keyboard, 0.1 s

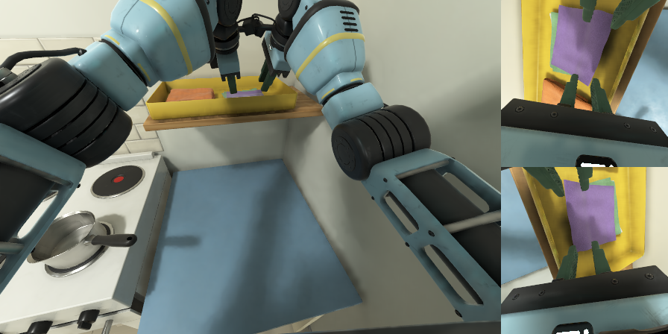R 41 131 553, -28 83 48, -18 -54 82, 26. L -54 134 538, 3 84 54, 17 53 -83, 23. Base. Head -3 40. Camera 1407, 0 64 76, 100 0 0

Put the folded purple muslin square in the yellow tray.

R> r6 s2 i2 L> r6 s2 i2 z3
